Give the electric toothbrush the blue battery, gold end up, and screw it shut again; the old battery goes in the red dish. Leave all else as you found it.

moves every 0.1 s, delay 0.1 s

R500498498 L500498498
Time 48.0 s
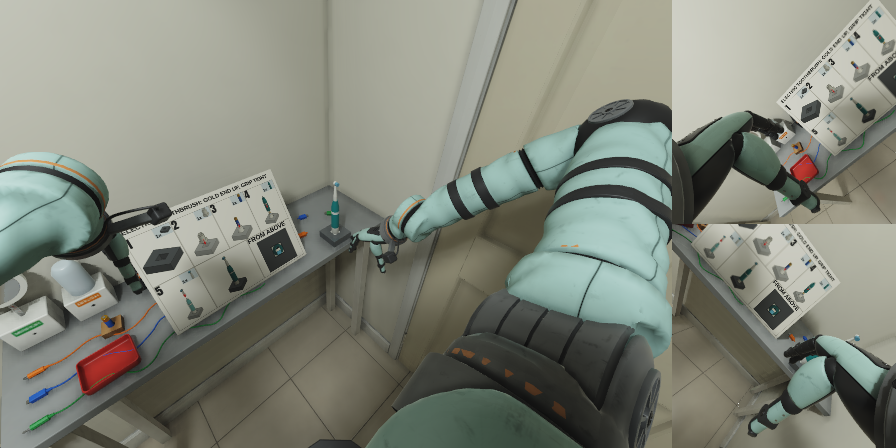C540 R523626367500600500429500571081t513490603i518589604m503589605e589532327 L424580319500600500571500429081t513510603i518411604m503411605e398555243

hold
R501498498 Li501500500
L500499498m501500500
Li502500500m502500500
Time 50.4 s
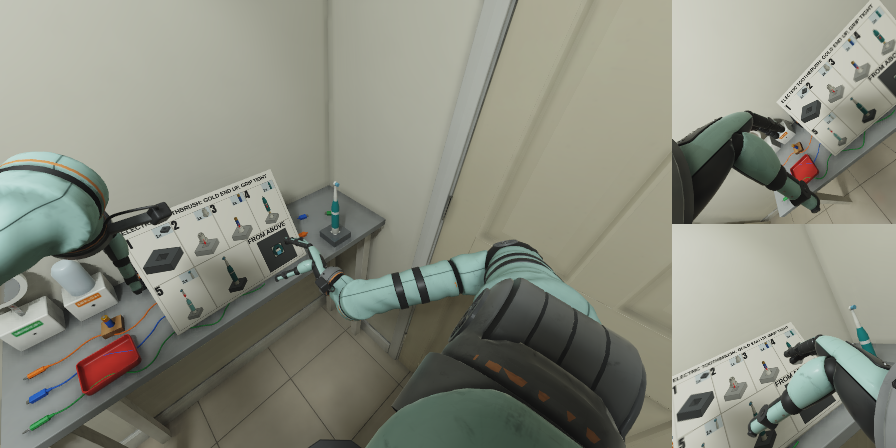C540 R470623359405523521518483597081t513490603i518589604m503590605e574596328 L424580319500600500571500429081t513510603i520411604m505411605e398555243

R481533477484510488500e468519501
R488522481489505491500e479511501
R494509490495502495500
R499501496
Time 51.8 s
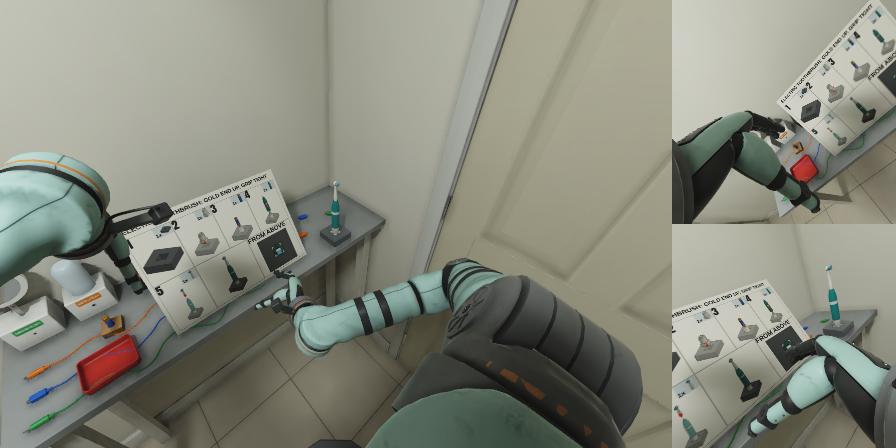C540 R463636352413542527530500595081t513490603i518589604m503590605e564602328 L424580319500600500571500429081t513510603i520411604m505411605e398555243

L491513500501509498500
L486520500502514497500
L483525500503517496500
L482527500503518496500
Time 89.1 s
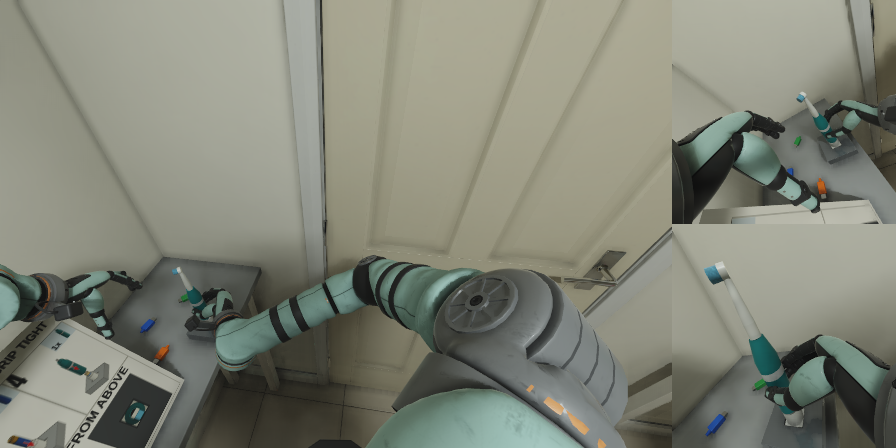C540 R423642345410544506506499600021t513523604i518556605m504557605e529598335 L406610321517599502512500401081t513510603i520411604m505411605e395583225

R500497504500458501500
R499497504499459501500
R498498505500460499500
R500500505500461498500e484523482
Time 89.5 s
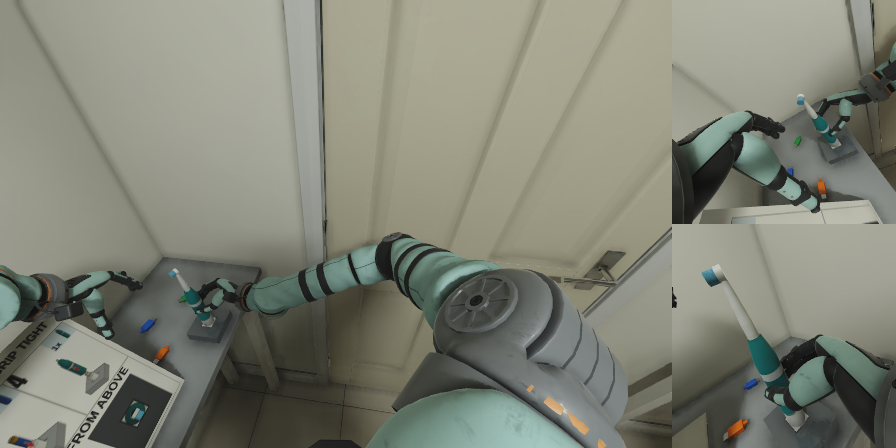C540 R422642345423543453447499585021t514523604i518556605m504557605e535598336 L406610321517599502512500401081t513510603i520411604m505411605e395583225

R501500503500467499500e469512486
R499499501500474501500
R499498499500484500500e471499493
hold
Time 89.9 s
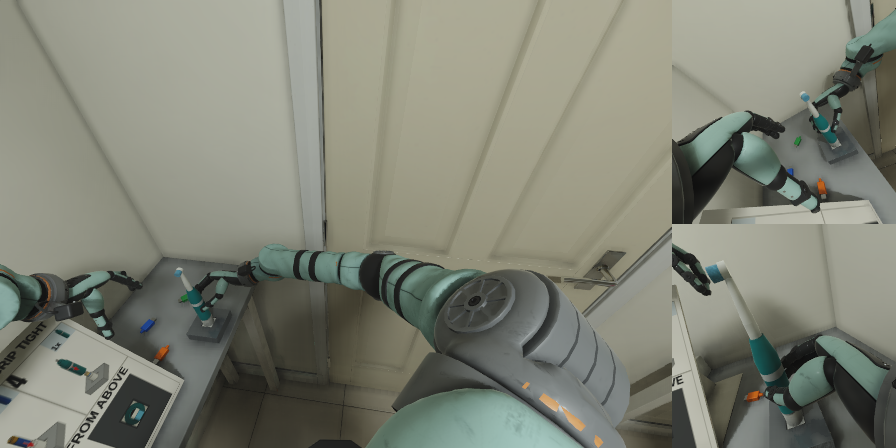C540 R423643346452544424416500554021t514523604i518556605m504557605e522600331 L406610321517599502512500401081t513510603i520411604m505411605e395583225

R501498498500499500500
hold
hold
Rt501520493i499487496m500493498
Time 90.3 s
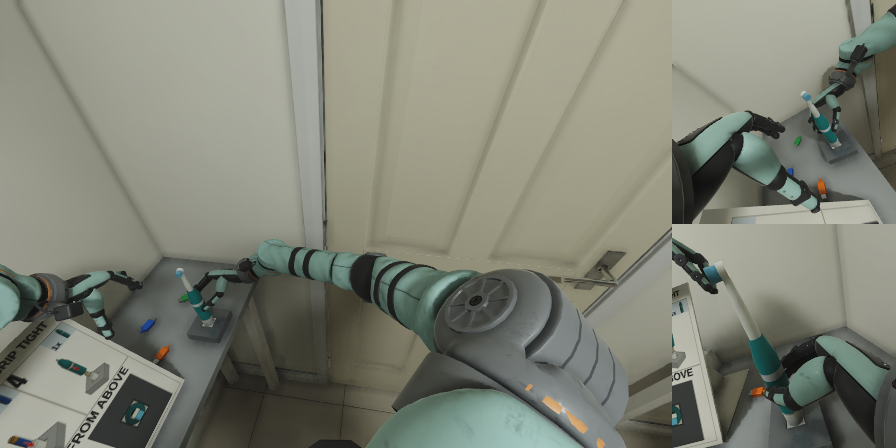C540 R423642345454544423414500551021t514523604i518556605m504557605e522600331 L406610321517599502512500401081t513510603i520411604m505411605e395583225

Rt500508498i500495499m500497499
R500499498500501500500t500499500i500501500m500501500
R501499498500503500500t500499500i500501500e503506496
R502499498500511500500t500499500i500502500m500502500
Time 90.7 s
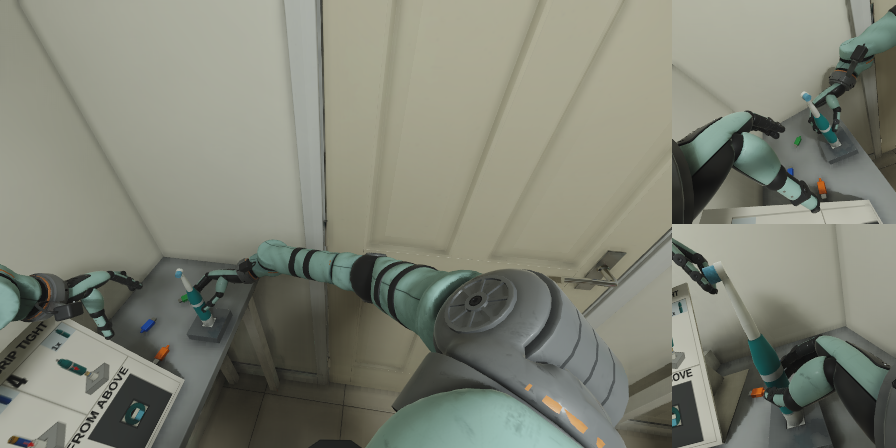C540 R423642345452544424415500553024t514521604i518558605m504558605e523601331 L406610321517599502512500401081t513510603i520411604m505411605e395583225

R502498497499520501500t500498500i500502500m500502500
R503498496499527501500t500495500i500505500m500505500e533500506
R502497494499530502500
R502496493499533503500t499497500i500502500m500502500e504465527
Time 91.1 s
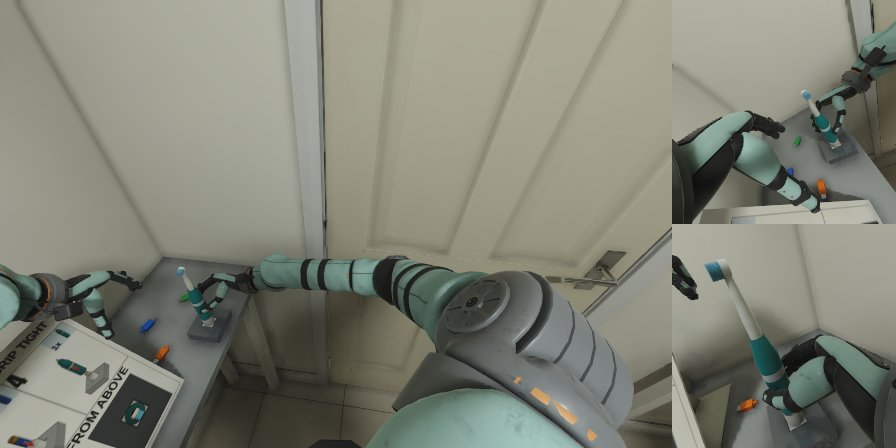C540 R422642345428543446440500580032t514517604i518562605m504562605e535600334 L406610321517599502512500401081t513510603i520411604m505411605e395583225

R503497495499536503500e490472518
R504502497500539500500e485498499
R501501495500540499500
R500501493500541499500
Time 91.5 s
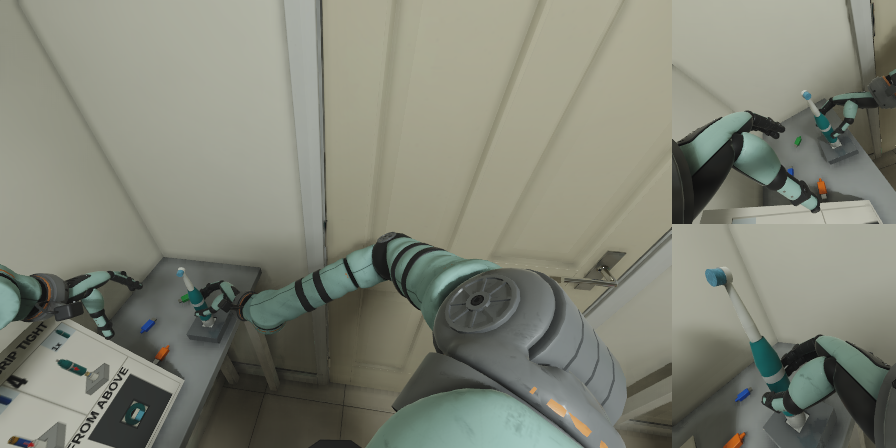C540 R423642345409540493492500600033t513516604i518562605m504562605e531596336 L406610321517599502512500401081t513510603i520411604m505411605e395583225

R499499493500542499500
R498499494500542498500
R497499494499541498500e444510464
R496499494499538498500e443501465
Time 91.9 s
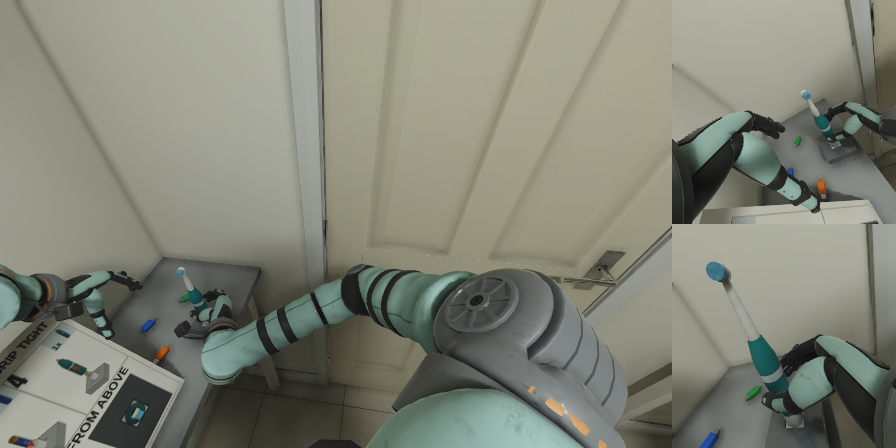C540 R423643345422542546551500586033t513516604i518562605m504562605e512604323 L406610321517599502512500401081t513510603i520411604m505411605e395583226

R497499494499532498500e448493469
R498498496498523499500e462491476
R500497498499512499500
hold
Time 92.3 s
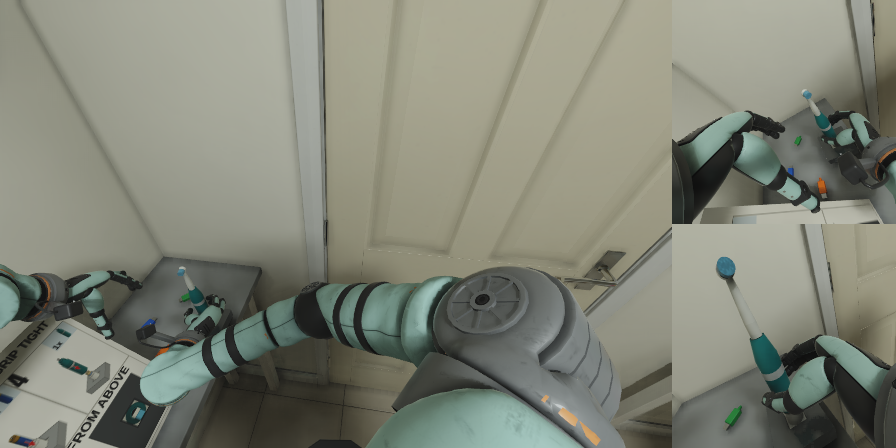C540 R423643344442543569576500565033t513516604i518562605m504562605e498602314 L406610321517598502512500401081t513510603i520411604m505411605e396583226

hold
hold
Rt500506500i500495500m499495500
Ri500490500m499490500
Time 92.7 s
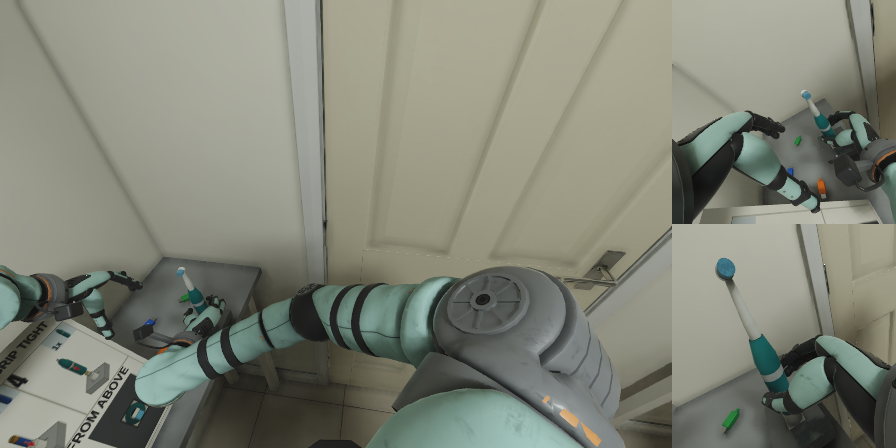C540 R423643344443544569577500564032t513517604i518561605m504562605e497602314 L406610321517599502512500401081t513510603i520411604m505411605e395583226

Ri500495500m500495500
R501499499500499500500t500504500i500495500m500495500
Rt501510498i499495499m500498499
R502499500500497500500t501519494i499489496m500494497
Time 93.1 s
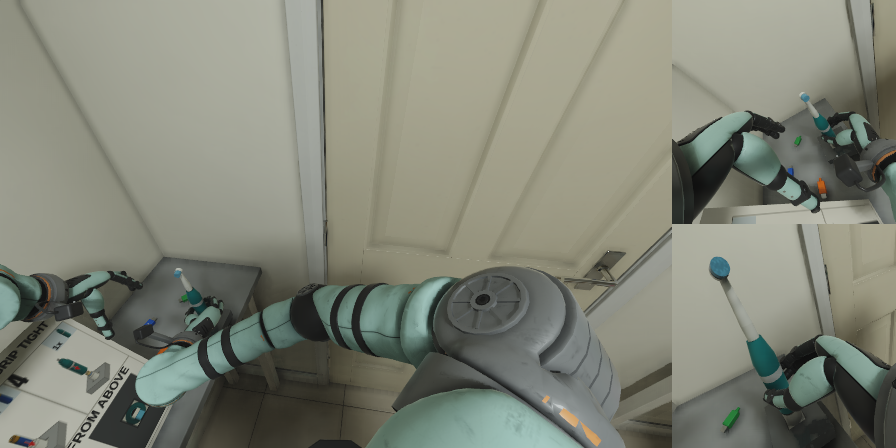C540 R423643344442544569576500565023t513521605i518556606m503556606e497602314 L406610321517598502512500401081t513510603i520411604m505411605e395583226

R502499501500489500500t502527490i499484494m500492496
R503498502500479500500
R504498504500470500500i499482494m501490497e544503531
R504498505500463501500e551496535
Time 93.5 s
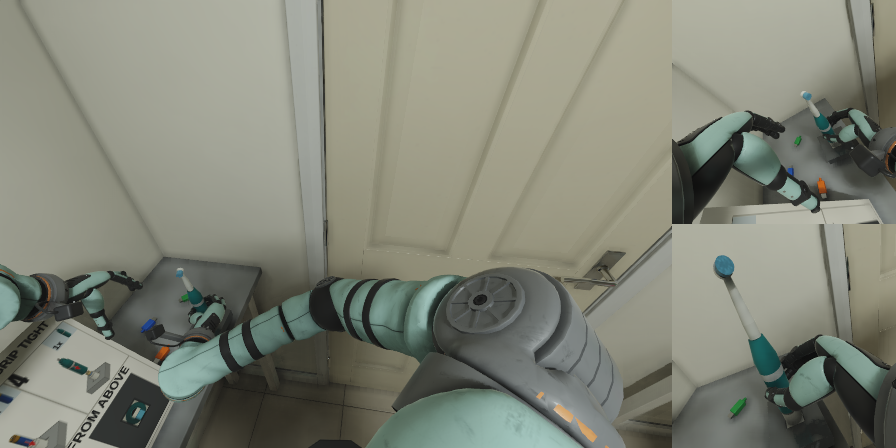C540 R423643345425544549555499584021t513523604i518556605m503556605e510603323 L406610321517598502512500401081t513510603i520411604m505411605e395583226

R503498505500459501500e552489535
R503498504500458500500e547483532
R502498504500458500500e539478527
R501497504499458501500e530477522
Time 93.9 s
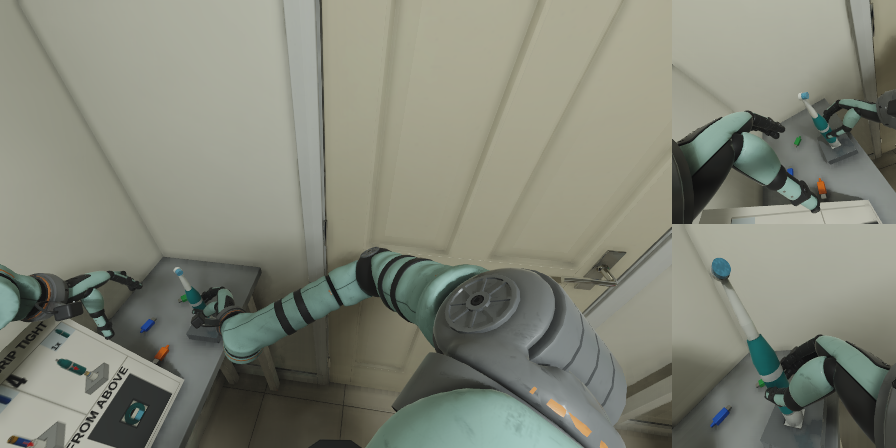C540 R423642345410544498497499600021t513523604i517556605m504556605e528597336 L406610321517599502512500401081t513510603i520411604m505411605e395583225

R500496504499459501500
R499495503500459500500
R498495504500460499500
R500498505500462498500e488528479
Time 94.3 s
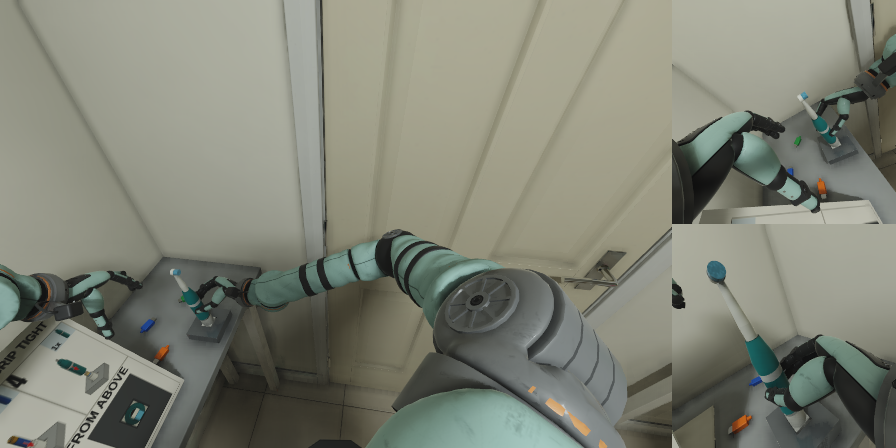C540 R422641345428544447441499580021t512523604i517555605m504556605e535597337 L406610321517599502512500401081t513510603i520411604m505411605e395583225

R502498504500467499500e472515484
R500494501500472501500e462502490
R499495499500483500500e471498494
R500498498500494500500e486498497
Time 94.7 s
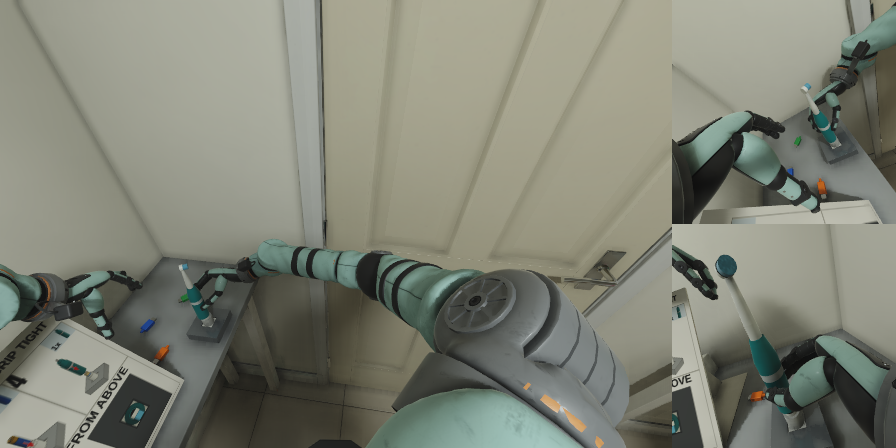C540 R423641345454544423414500551021t512523604i517555605m504556605e523600332 L406610321517599502512500401081t513510603i520411604m505411605e395583225

R501498499500499500500
hold
R501497499 L502499499t500499500i500504501m500502500
R501488499 L505506504500502503500t500493501i500510501m500507500
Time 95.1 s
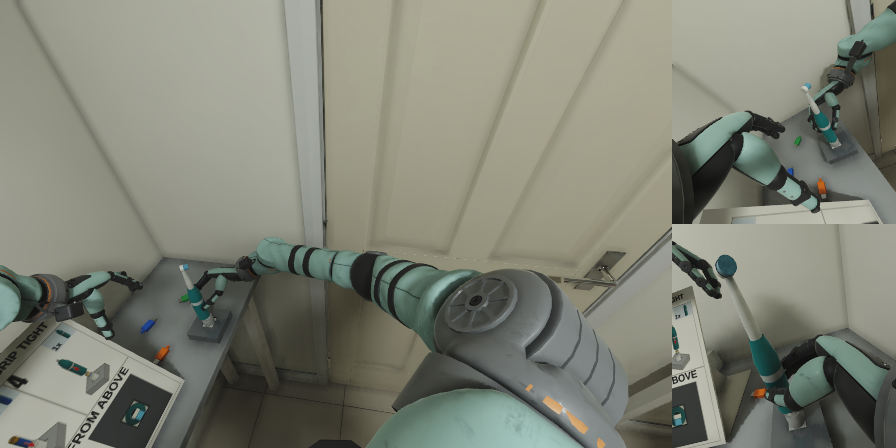C540 R423641345455544422414500550021t512523604i517555605m504556605e522600332 L406610321517599502512500401081t513510603i520412605m505411605e395583225

R502477500 L509514511500505506500t500488501i500514501m500512500
R512474505500504500500t503526490 L515522518501508509500t500485501i500512500m500512500
R525476510500510500500 L520529523501510512500t500487500i500511500m500512500
R534480513500513501500 L524532526501511514500t500488500i500511500m500512500
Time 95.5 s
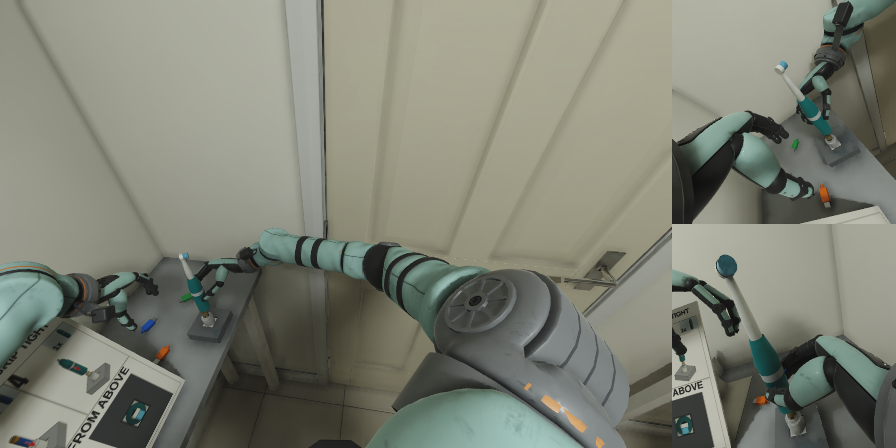C540 R428631348449545426418500557021t512523604i517555605m504556605e535596337 L412621329505600501500501400057t513495605i520428605m505424605e402586233

R538484514500514501500 L524532527501512515500t500487500i500511500m500512500
R538486514499515500500 L522532525501511514500t500495500i500505500m500511500
R536488513499515500500 L520530522502510513500t500496500i500505500m500505500
R529490510500512501500 L515523518502508510500t500497500m500504500
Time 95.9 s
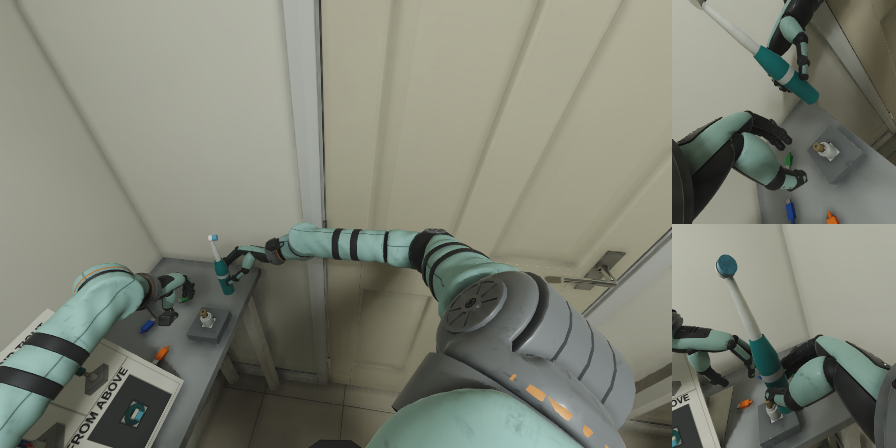C540 R443626355434544439433500574021t512523604i517555605m504556605e555590339 L420635340485599503484500401036t513486605i520437606m505437605e413588243

R521492506500508501500 L510517512501506507500
R511495503500505500500 L506509506501504504500t500498500i500502500
R503497500 Lt501491498i500505499m500505499
Lt500499500i500500499m500501500
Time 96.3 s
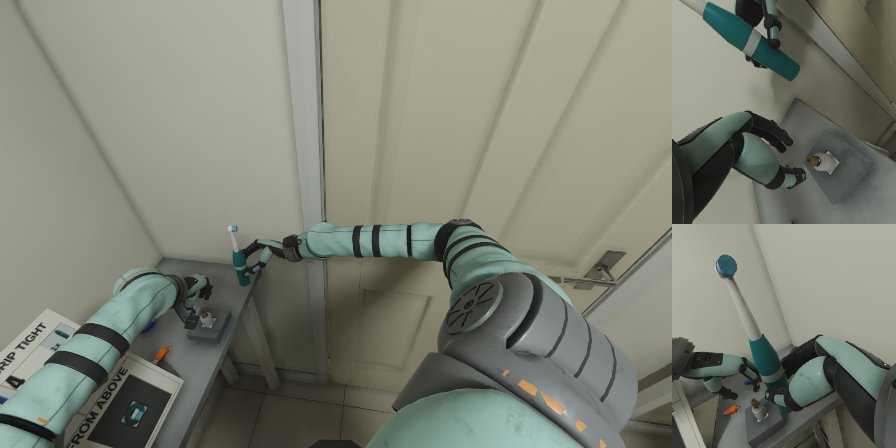C540 R449624357429544446439500580021t512523604i517555605m504556605e561586339 L423640344478597505477500403029t513482604i520441605m505440605e418588247

Li500499500m500499500
hold
hold
hold
R500498497
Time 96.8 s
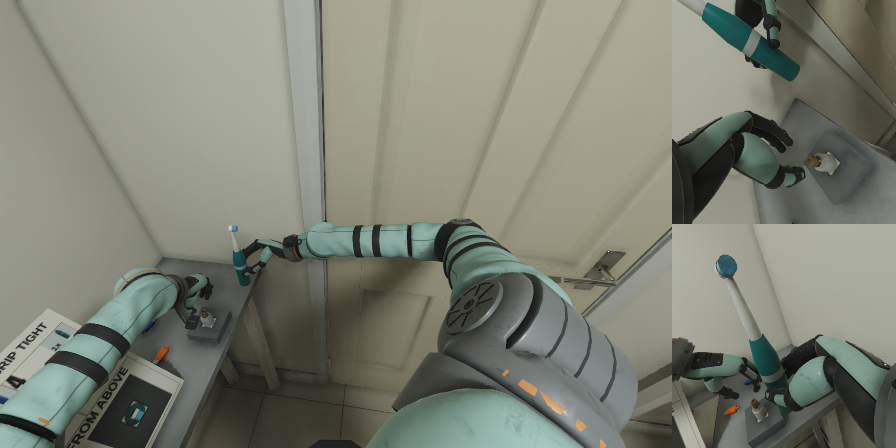C540 R449624357429544445439500579021t512523604i517555605m504556605e561587339 L423640344478597505477500403030t513482605i520440605m505439605e418588247

hold
hold
L500505498500500501500
L499512498
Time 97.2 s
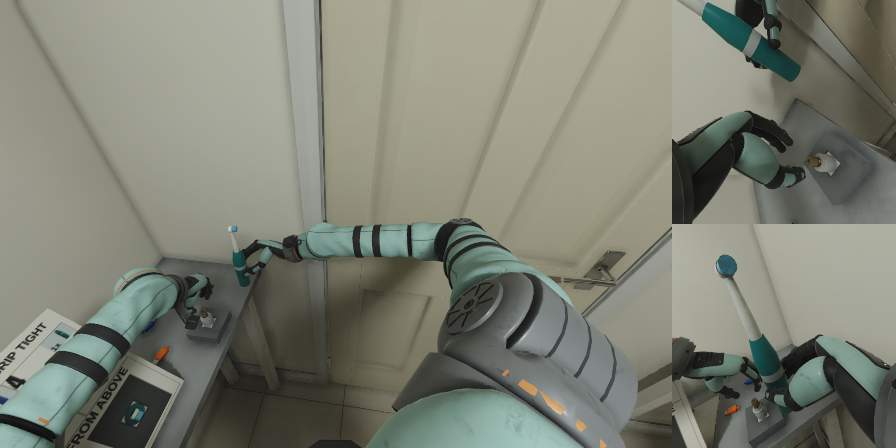C540 R449624357429544445439500579021t512523604i517555605m504556605e561587339 L423640344478597505477500403030t513482605i520440605m505439605e419588248

L499515498
L500515498
L501514498500501500500
L500511498
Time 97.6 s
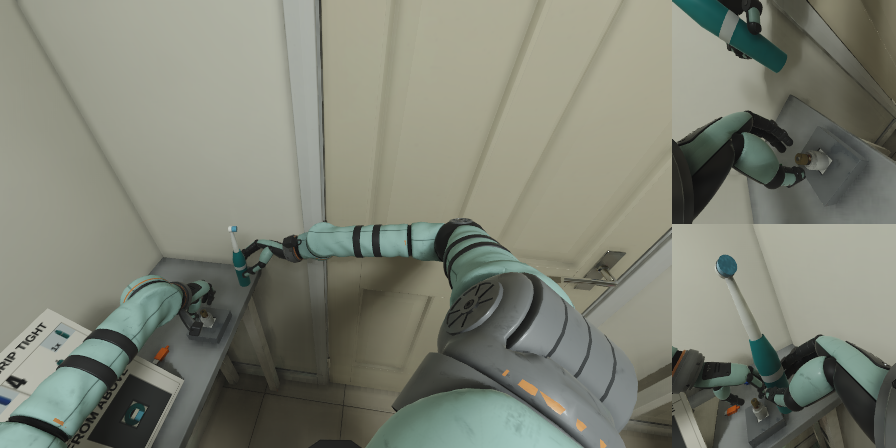C540 R449624357429544445439500579021t512523604i517555605m504556605e561587339 L423648344478597505477499403030t513482605i520440605m505439605e422590248

L500505498
L500501498
hold
hold
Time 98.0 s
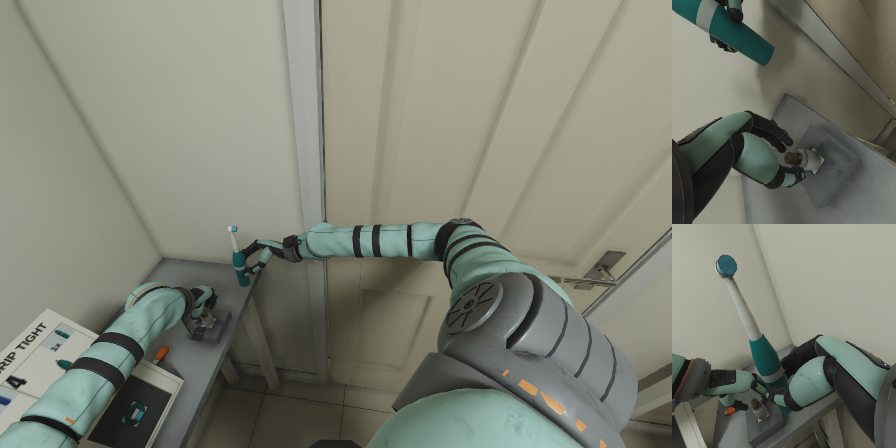C540 R449624357429544445439500579021t512523604i517555605m504556605e561587339 L422651344478597505477499403030t513482605i520440605m505439605e423590249

Lt500497500i500503500m500503500
Lt500494500i500505500m500505500
Li500505500m500505500
Lt500495500i500505500m500505500
Lt500496500i500505500m500505500
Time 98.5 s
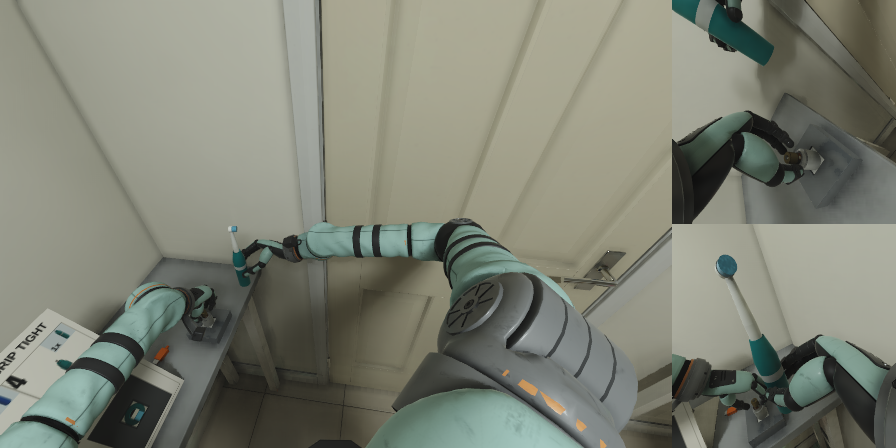C540 R449624357429544445439500579021t512523604i517555605m504556605e561587339 L422651344478597505477499403021t513477605i520444605m505444605e423590249

Lt500496500i500505500m500505500
Lt500495500i500506500m500505500
Rt504526490m499490496 Lt500495500i500506500m500505500
Lt500495500i500506500m500505500
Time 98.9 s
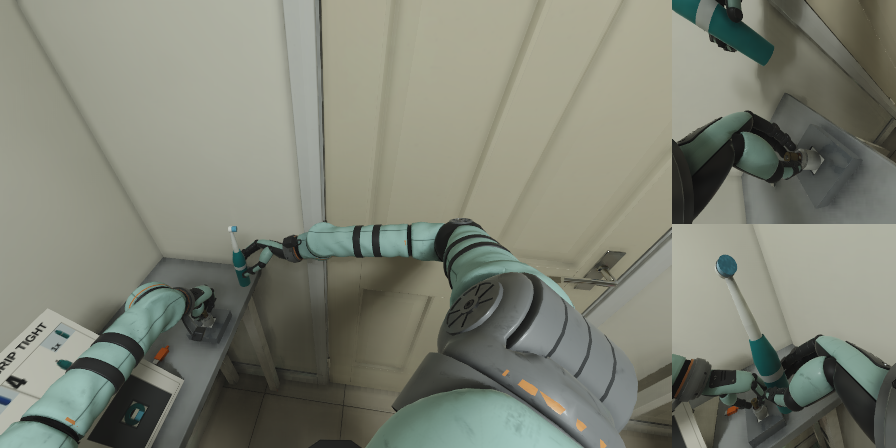C540 R449624357429544445439500579021t512523604i517555605m504556605e561587339 L422651344477597505477499403010t513473605i520450606m505449605e423590249

Lt500498499i500502499m500501499
Rm501492497 Lt500494498i499502499m500502499
Lt501490497i499503498m500503498
L501496498
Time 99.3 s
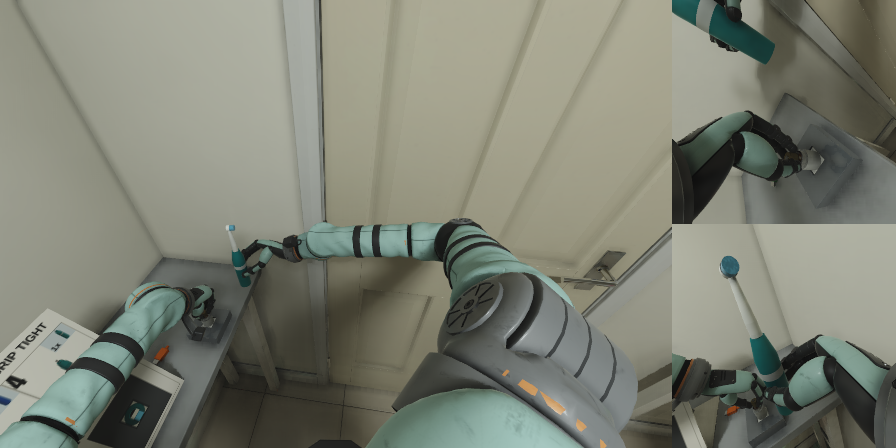C540 R449624357429544445439500579020t514523604i517556605m502555605e561587339 L422651344477597505477499403008t513472605i520452606m505450605e423590249

L501487498i499505498m500505498
L500478497
L499470495
L499467490501499499500
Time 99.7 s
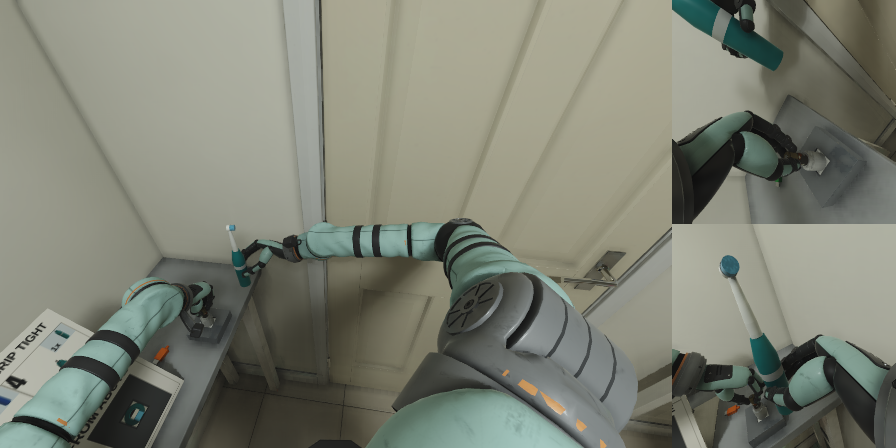C540 R449624357429544445439500579020t514523604i517556605m503555605e561587339 L422644344477597505477499403007t513471605i520452605m506451605e419589247

L497473475501497495500
L494481459501495492500
L493486449501494491500e467514455
Rt502526490 L493489446501494490500
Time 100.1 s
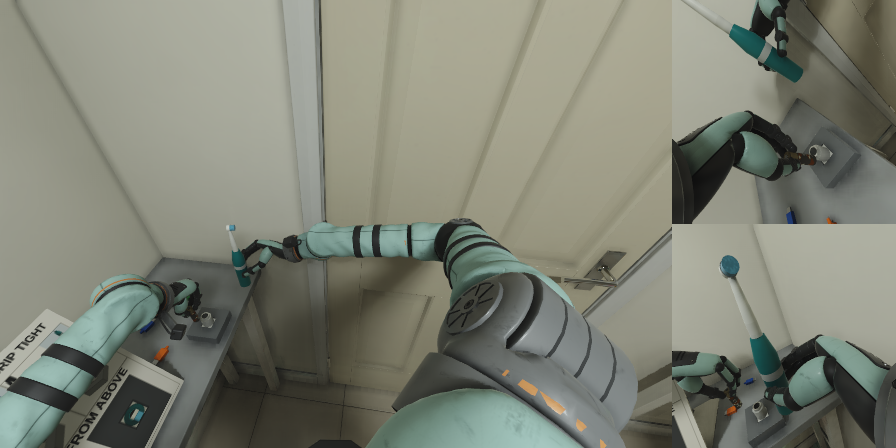C540 R449624357429544445439500579020t514523604i517556605m503555605e561587339 L421634332484599506482503402007t513471605i520452605m506451605e406593232

L495491445500494489500
L497492446500495488500
L498494446500495488500
L498495446499494488500
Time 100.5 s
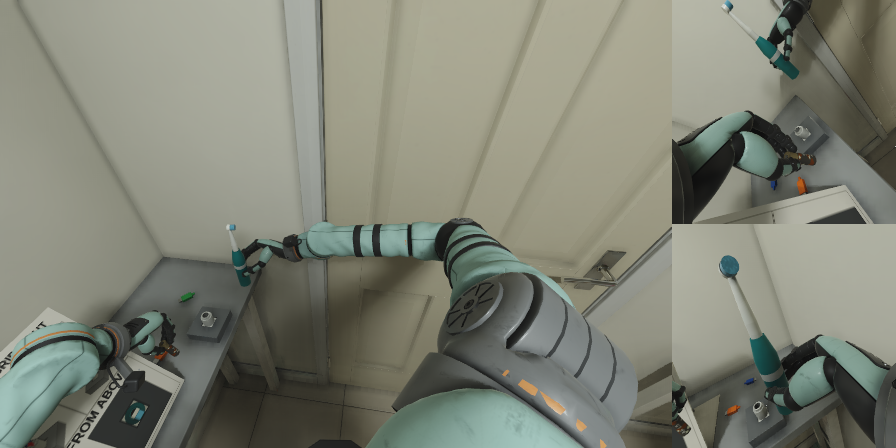C540 R449624357429544445439500579020t513523604i517556605m503556605e562586339 L420630309500600507491507401007t513471605i520452605m506451605e397598210

R500498499 L498496446499494488500
L498497445500494488500
L498499445500494488500
Rt501526490 L499500445500494488500
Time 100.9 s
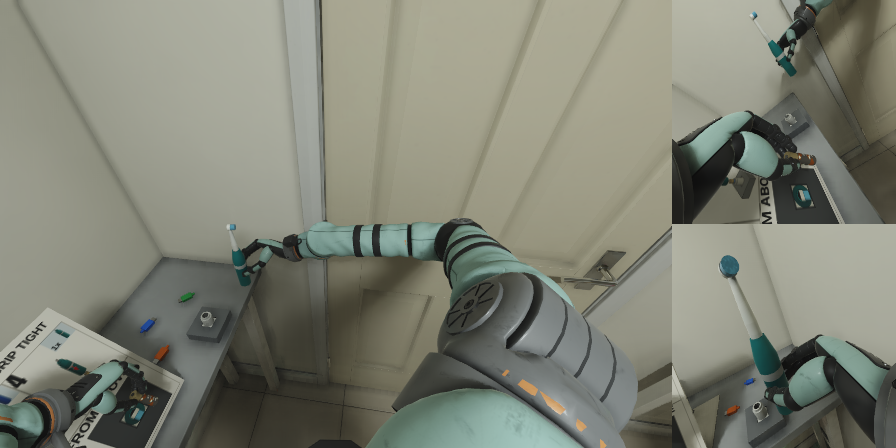C540 R449624357429544445439500579020t513523604i517556605m503556605e562587339 L419629286516598509502508400007t513471605i520452605m506451605e394598185

L499501445499494488500
L499502446499494489500
L499503446500494490500e513482441
L499504446500494490500e517477442
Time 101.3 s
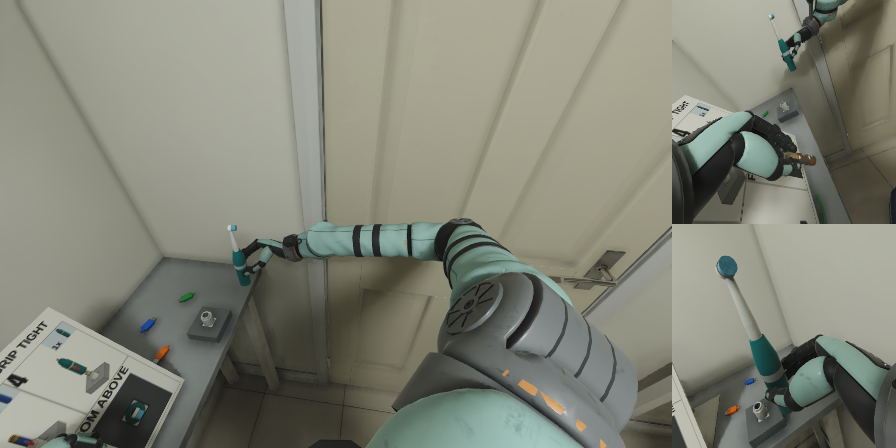C540 R449624358429544445439500579020t512523604i517556605m503556605e562587340 L419629263530595511512507401007t513471605i520452605m506451605e398592159

L499505446500493491500
L498505446500493492500
L497507445500493492500
L496508446501493493500
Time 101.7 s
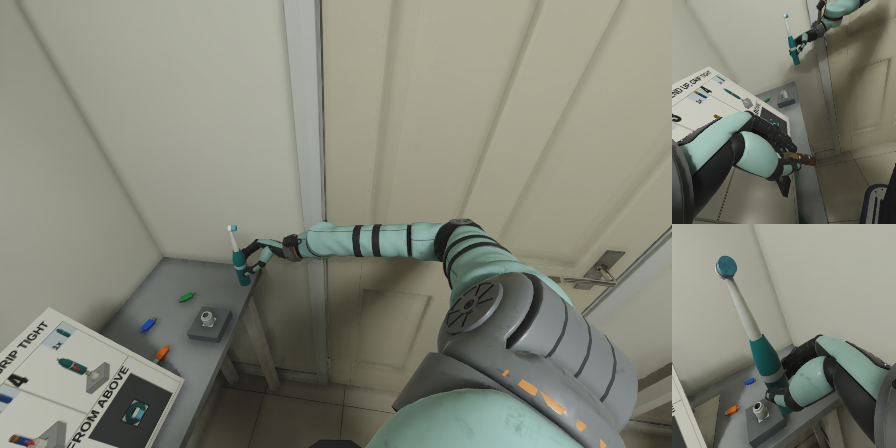C540 R449624358429544445439500579020t512523604i517556605m503556605e561587340 L419632240541590515523505403007t513471605i520452605m506451605e406575137

L494509447501493494500e520454469
L492510447500493494500e529472471
L490511447500492495500
L489511447501492496500
